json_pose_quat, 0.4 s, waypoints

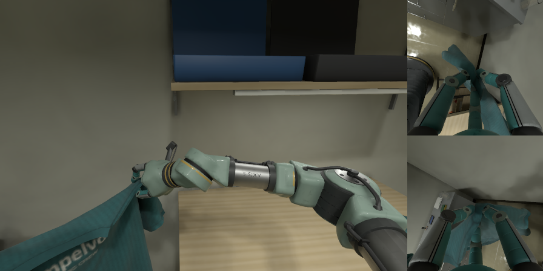R 622 105 289, 60 66 -44, -12 -47 -88, 0, tips 0 -8 147, 5 4 147, -4 6 147. L 360 397 289, 37 32 -87, 59 64 49, 0, tips 0 10 148, 4 -5 148, -5 -3 148. Base. Head -8 18. Camera 118 -11 587, 94 -13 -31, -14 -99 0
{"right": {"position": [0.622, 0.105, 0.289], "rotation": [0.469, -0.821, 0.215, -0.246], "gripper": 0.000, "thumb": [0.000, -0.008, 0.147], "index": [0.005, 0.004, 0.147], "middle": [-0.004, 0.006, 0.147]}, "left": {"position": [0.360, 0.397, 0.289], "rotation": [0.117, 0.358, 0.899, 0.224], "gripper": 0.000, "thumb": [0.000, 0.010, 0.148], "index": [0.004, -0.005, 0.148], "middle": [-0.005, -0.003, 0.148]}, "base": [0.000, 0.000, 0.000], "head": [-0.141, 0.314]}

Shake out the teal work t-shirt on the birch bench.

{"right": {"position": [0.650, 0.106, 0.240], "rotation": [0.428, -0.848, 0.172, -0.260], "gripper": 0.052, "thumb": [0.000, 0.027, 0.121], "index": [-0.034, -0.019, 0.106], "middle": [0.032, -0.019, 0.106]}, "left": {"position": [0.345, 0.354, 0.239], "rotation": [0.059, 0.300, 0.934, 0.185], "gripper": 0.053, "thumb": [0.000, -0.025, 0.121], "index": [-0.034, 0.019, 0.105], "middle": [0.034, 0.020, 0.105]}}
